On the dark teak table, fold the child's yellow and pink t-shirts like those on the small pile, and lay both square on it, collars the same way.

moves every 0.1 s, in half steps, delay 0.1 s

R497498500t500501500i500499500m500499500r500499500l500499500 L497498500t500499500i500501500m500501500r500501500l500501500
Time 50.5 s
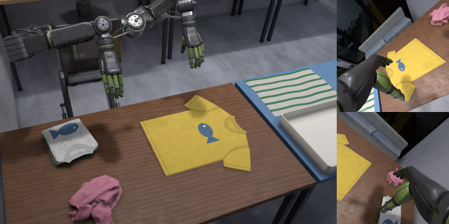C543 R465710511500600499536500407096t515488623i521606624m504606625r487607622l472604602e383670508 L536713569500600499464501593096t515512623i521394624m504394625r487393622l472396602e532679666

R503500497 L506498495
R510504493i500498501 L516500488i500502501r500501500
R523508487t500502501m500497500r500498500l500499501 L531506475t500498501m500503500r500503500l500501501
R533512480t500503501i500498501m500499500r500499500l500497502 L546510464t500497501i500503501m500501500r500501500l500503502
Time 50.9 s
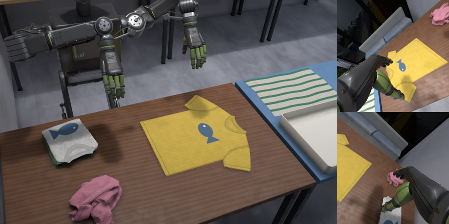C543 R468711509500600499535500406096t515489623i521604625m504605625r487605622l472603602e385671508 L540714566500600500464501593096t515511623i521396625m504395625r487395622l472397602e534680664

R542518478t500504501i500496501m500495500r500495500l500498502 L559514457t500495501r500505500
R546524474t500508502i500496501m500499500r500494500l500496502 L563518453t500491502i500504501m500501500r500506500l500504502
R546528474t500505500i500496500m500495500r500495500l500499501 L562522452t500495500i500505500m500505500r500505500l500499500
R544528477t500505501i500499500m500499500r500495500l500497502 L559524455t500497500r500504500l501500500
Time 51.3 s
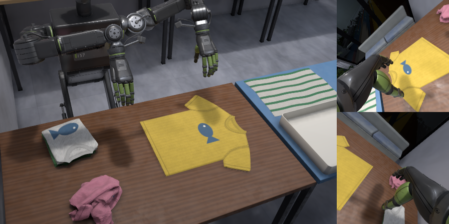C543 R477715504499600500536500407091t515495625i521600626m504602625r488600622l472599605e391673508 L552717558500600500464500593091t515504625i521400626m504396625r488400622l472400605e541684656

R542530478501498499500t500514501i500494501m500495500 L559526457t500498499i500503499m500505500r500504500l500504502
R541532479t500503500i500496500m500495500r500495500l500496502 L559528457t500497500i500504500m500505500r500505500l500506503
R539536481t500500499i500497499m500495500r500495500l500496502 L554530459t500496500i500505500m500505500r500505500l500506503
R539538481t500497499i500499499m500495500r500495500l500496501 L553534460499498499500t500496500i500505500m500505500r500505500l500502501
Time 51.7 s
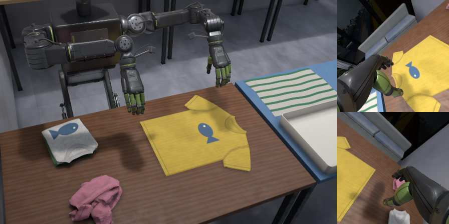C543 R486723499499600500536501407076t515504626i521594626m504596625r488595622l472595607e399678509 L566724548500600500464500593081t515500624i521406625m504403625r488406622l472404607e549698644

R538538482t500500499i500498499m500495500r500495500l500496501 L550534463t500496500i500504500m500505500r500505500l500504501
R535538482t500503500i500495500m500495500r500496500l500497501 L548536464t500496500i500504500m500505500r500504500l500504502
R533540483t500503500i500495500m500495500r500495500l500497501 L547536465501500499500t500496500i500505500m500505500r500505500
R531542483t500504500i500494500m500495500r500496500l500496501 L544540465t500496500i500505500m500505500r500504500l500505501
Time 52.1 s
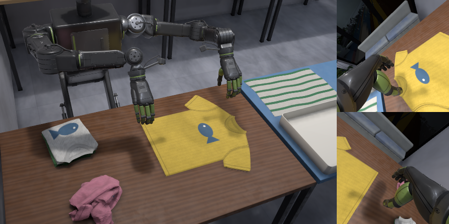C543 R496733494499600500536500407071t515503625i521590625m504590625r488588622l472590609e409685511 L579734539499600500464500593069t515495625i521412625m504410625r488412622l472409609e552717627

R531546483i500495500m500495500r500495500l500495501 L543542467t500496500i500505500m500505500r500505500l501506501
R530546486t500504500i500495500m500495500r500495500l500495500 L541542471t500496500i500505500m500505500r500505500l500506500
R530548486t500504500i500495500m500495500r500495500l500495500e532546514 L541542474t500496500i500505500m500505500r500505500l500505500
R528546486t500505500i500495500m500495500r500495500l500496500 L538542473t500496500i500505500m500505500r500505500l500504500
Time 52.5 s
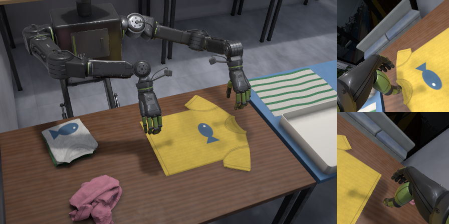C543 R504744491499600500537500407061t515508625i521584625m504584625r488582622l472583609e416693514 L589744532499600500464499593058t515491625i521418625m504416625r488418622l472417609e551723618

R526548487500500497500i500495500m500495500e530550516 L537546472499498499500t500496500m500505500
R523552487t500504500i500495500m500495500r500497500l500497500e529554517 L534550475t500496500i500503500m500505500r500503500l500503500
R522558488t500504500 L532554479t500496500
R520562490t500504500i500497500m500497500r500498500l500497500 L531558480t500495500i500503500m500501500r500502500l500502500
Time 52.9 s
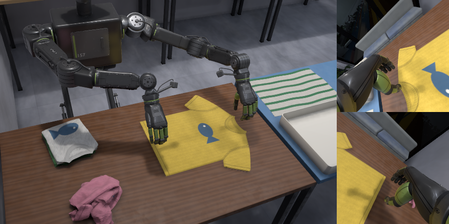C543 R509756488500600500537500407050t515513625i521578625m504578625r488578622l472580609e422703517 L597756526499600500463499593048t515486624i521422625m504422625r488422622l472420609e550726609

R519562491t500504500r500498500 L526560481t500486498i500508499m500504499l500501500
R517558492t500506500i500497500m500498500 L522558483t499500500i500501500m500501500r500502500l500501500
R512548495t500513498i500493499m500496499 L516548488t500495500i500503500m500503500l500501500
R504534496t500501500i500499500m500499500 L510534493t500504501i500497501m500500501
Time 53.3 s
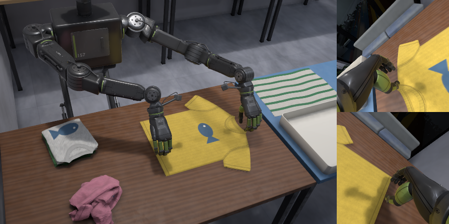C543 R513768486500600500537500407043t515518625i521575625m504576625r488576622l472578609e427709522 L602768522499600500463499593039t515479624i521427625m504424625r488424622l472421609e548729603

R501518499t500498500 L504516496i500499500
R499504501
Rt500498500
Ri500501500 L497496503
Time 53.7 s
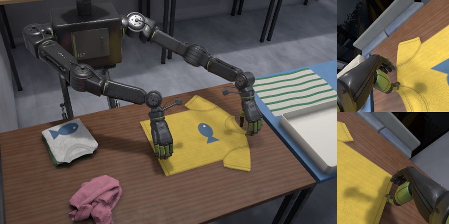C543 R514771485500600500537500407041t515518624i521575625m504575625r488576622l472578609e429712525 L604771521499600500463500593041t515481625i521425625m504424626r488424622l472422609e547730600

hold
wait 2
R494496503 L494494503
hold
R494494503
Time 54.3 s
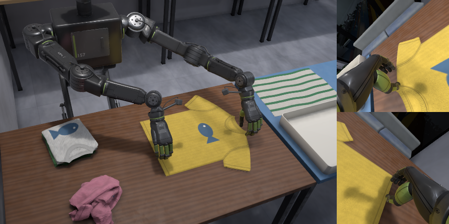C543 R514771485500600500537500407042t515518624i521575625m504575625r488576622l472578609e429712524 L604771521500600500463500593041t515481625i521425625m504424626r488424622l472422609e547730601

hold
hold
R497502503 L496500501
R499508501 L496506501
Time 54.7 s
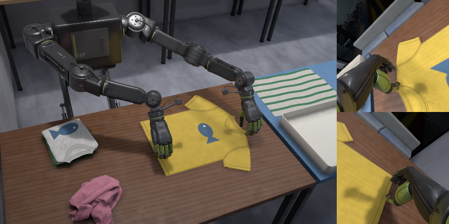C543 R514771485500600500537500407042t515518624i521575625m504575625r488576622l472578609e428712524 L604771522500600500463500593041t515481625i521425625m504424626r488424622l472422609e547730601

R499514501e508526512 L494512500
R497520503e508536512 L494518500
R496520501e506532513 L494524500
R496510501e507516510 L494522500
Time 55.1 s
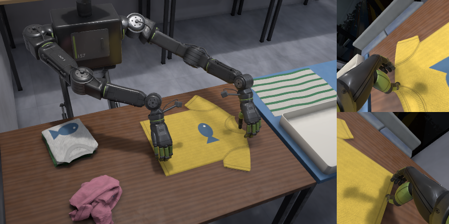C543 R514775486500600500537500407042t515518624i521575625m504575625r488576622l472578609e429716525 L603775521500600500463500593041t515481625i521425625m504424626r488424622l472422609e546732601

Re505504506 L493514501
L496502501
hold
R496496501
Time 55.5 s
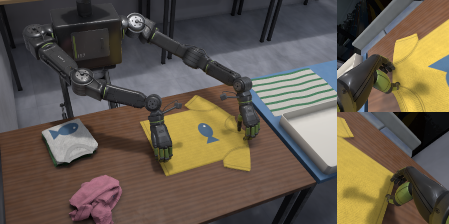C543 R514776486500600500537500407042t515518624i521575625m504575625r488576622l472578609e429718525 L603778521500600500463500593041t515481625i521425625m504424626r488424622l472422609e546733601

hold
R494496500 L494498500
R493496501 L492498500 B500502500
R492498500 L492496500 B500503500
R489498499 L492496500 B500505500
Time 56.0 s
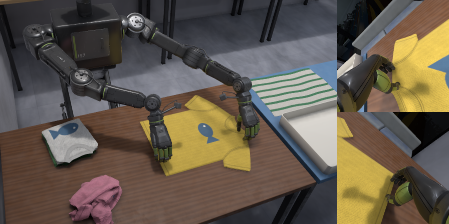C543 R514776485500600500537500407042t515518624i521575625m504575625r488576622l472578609e428718525 L602778521500600500463500593041t515481625i521425625m504424626r488424622l472422609e546734601

R486498499 L487496498 B500506500
R483496496 L483496496 B500507500
R483496496 L483496496 B500507500
R480496493 L479496495 B500509500
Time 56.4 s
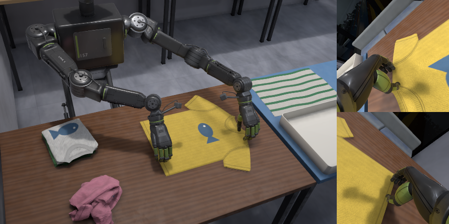C543 R514776486500600500537500407042t515518624i521575625m504575625r488576622l472578609e428718523 L603778521500600500463500593041t515481625i521425625m504424626r488424622l472422609e548734603

R478498493 L476498495 B500510500
R476498495 L478498493 B500511500
R476498495 L478496493 B500512500
R472496490 L472496493 B500513500
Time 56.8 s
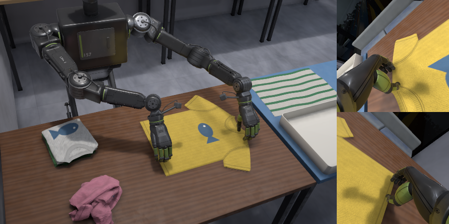C543 R514776486500600500537500407042t515518624i521575625m504575625r488576622l472578609e427718520 L602778521500600500463500593041t515481625i521425625m504424626r488424622l472422609e553736606

R471496492 L472498493 B500513500
R471496492 L471496492 B500514500
R468498491 L469496490 B500515500
R468498491 L469498490 B500515500
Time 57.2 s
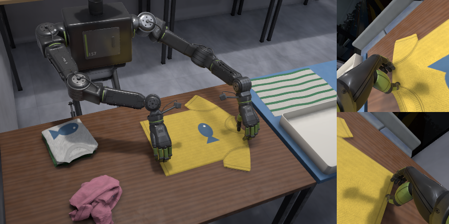C543 R514776485500600500537500407042t515518624i521575625m504575625r488576622l472578609e427718518 L602778521500600500463500593041t515481625i521425625m504424626r488424622l472422609e557737609

R469498490 L468498491 B500516500
R468496489 L466496490 B500516500
R466496490 L466496490 B500517500
R466498490 L465498488 B500517500
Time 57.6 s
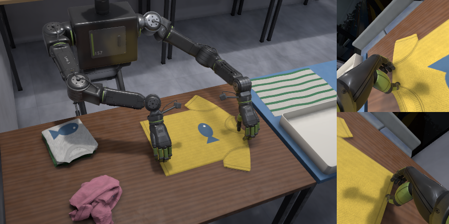C543 R514776485500600500537500407042t515518624i521575625m504575625r488576622l472578609e427718517 L602778521500600500463500593041t515481625i521425625m504424626r488424622l472422609e563738612

R465498488 L465498488 B500517500
R466498490 L465498488 B500516500
R466498490 L466496490 B500517500
R465496488 L465496491 B500517500
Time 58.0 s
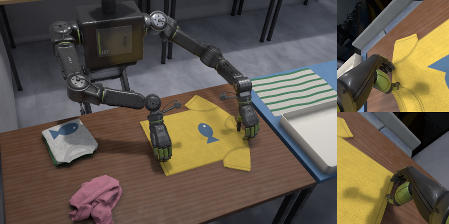C543 R514776485500600500537500407042t515518624i521575625m504575625r488576622l472578609e426718516 L602778521500600500463500593041t515481625i521425625m504424626r488424622l472422609e569740614

R466496490 L468496491 B500516500
R468498491 L468496489 B500516500
R469498490 L468496489 B500516500
R469498490 L471498492 B500515500
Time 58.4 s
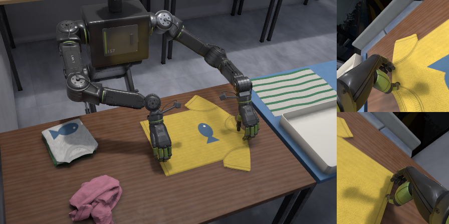C543 R514776485500600500537500407042t515518624i521575625m504575625r488576622l472578609e427718516 L602778521500600500463500593041t515481625i521425625m504424626r488424622l472422609e576741617

R471498492e476508495 L471498492e499500496 B500514500
R471496492 L471496492 B500514499
R473498492 L473494492 B500513500
R476498492 L475498493 B500512500
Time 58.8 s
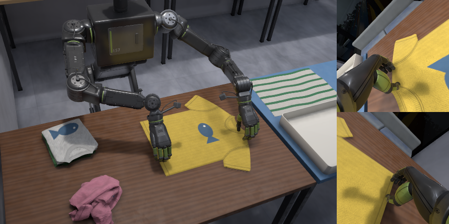C543 R513776485500600500537500407042t515518624i521575625m504575625r488576622l472578609e426718517 L602778521500600500463500593041t515481625i521425625m504424626r488424622l472422609e582742618

R478498493 L478498493 B500511500
R479498495 L478498493 B500510500
R480496496 L482496495 B500509500
R483498496 L483496496 B500508500
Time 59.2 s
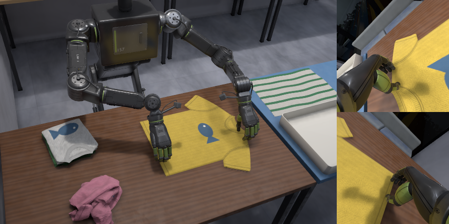C543 R514776486500600500537500407042t515518624i521575625m504575625r488576622l472578609e427718518 L602778521500600500463500593041t515481625i521425625m504424626r488424622l472422609e584743618

R485498495 L483496496 B500507500
R487498498 L486498497 B500506500
R490498498 L490498498 B500505500
R490498498 L492496500 B500503500
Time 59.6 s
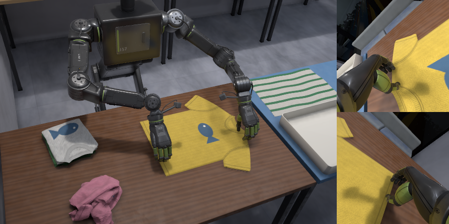C543 R514776486500600500537500407042t515518624i521575625m504575625r488576622l472578609e427718518 L602778521500600500463500593041t515481625i521425625m504424626r488424622l472422609e587743618

B500502500
hold
L497498500
hold
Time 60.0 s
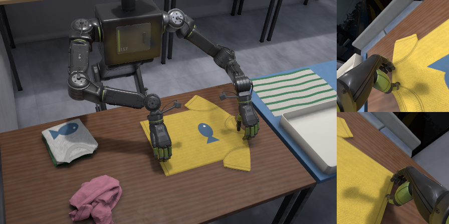C543 R514776486500600500537500407042t515518624i521575625m504575625r488576622l472578609e427718519 L602778521500600500463500593041t515481625i521425625m504424626r488424622l472422609e587744618

hold
hold
R499506501 L499502501
R501514501 L499508501
R501518501 L499512501
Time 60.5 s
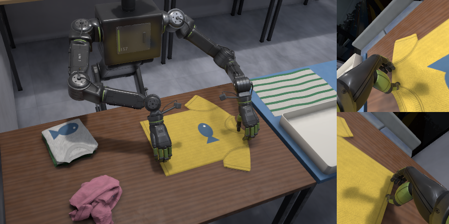C543 R514778486500600500537500407042t515518624i521575625m504575625r488576622l472578609e428719519 L602779521500600500463500593041t515481625i521425625m504424626r488424622l472422609e587744618

R501516501 L499510501
R503516503 L497510500
R503514503 L497508500
R499508501
